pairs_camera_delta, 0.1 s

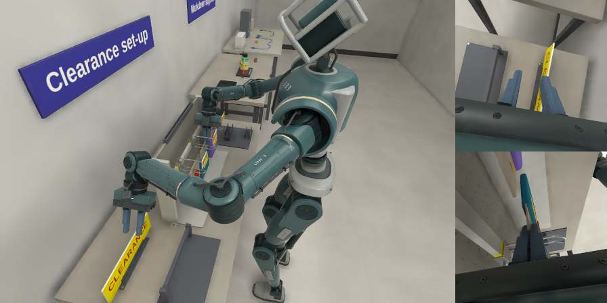R -97 -46 1141, -11 96 25, 98 15 -14, 2. L -283 233 756, -12 98 15, -98 -14 14, 30. Base. Camera 900, 3 -79 -62

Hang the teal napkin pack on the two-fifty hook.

R: position x=+0 y=+0 z=+0 rotation rx=+0.0 ry=+0.0 rz=+0.1 grip=+22 | L: position x=-2 y=+3 z=+2 | base forward=+0 left=+0 turn_left=+0.0
